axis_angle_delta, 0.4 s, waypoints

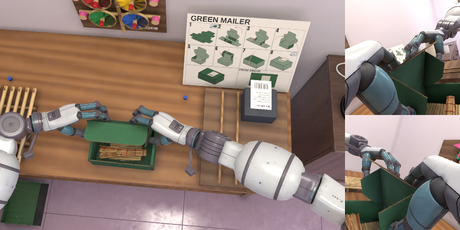R 694 99 1000, 12 65 -75, 55 58 60, 73, tips 21 11 153, 30 106 155, 6 105 155. L 709 262 997, 4 -65 -76, -45 67 -59, 73, tips 21 -11 153, 30 -105 155, 6 -104 155. Base. Camera 372 -8 2100, 32 1 -95, 2 -100 0

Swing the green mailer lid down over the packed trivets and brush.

right position: -2.3 0.6 -2.7; rotation: -0.17 -0.61 0.78 9.3; gripper: 7.2; thumb: 0.1 0.1 0.0; index: 0.0 -0.1 0.0; middle: 0.0 -0.1 -0.1
left position: -2.3 -0.2 -2.7; rotation: 0.06 -0.61 -0.79 9.2; gripper: 7.1; thumb: 0.0 -0.1 0.0; index: 0.0 0.1 0.0; middle: 0.0 0.0 0.0
